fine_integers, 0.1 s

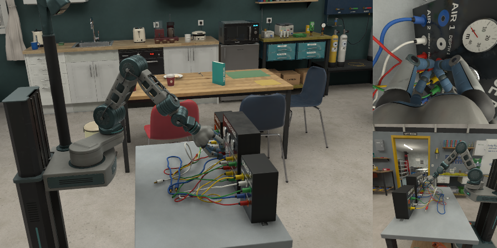R 659 16 149, 71 6 -70, 55 -67 50, 1, tips 0 -12 154, 9 0 153, 0 8 153, -25 0 160. Base. Camera 349 -1524 862, 9 93 -35, 99 -11 -3
65921,1629,14876,24351,11115,10555,91,0,-1231,15415,897,0,15284,0,760,15271,-2508,0,15990,0,0,0

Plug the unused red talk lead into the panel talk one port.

66709,1585,15061,24507,11234,10398,0,0,1087,13864,-2159,0,12720,0,-2253,12709,2444,0,12244,-20,0,1
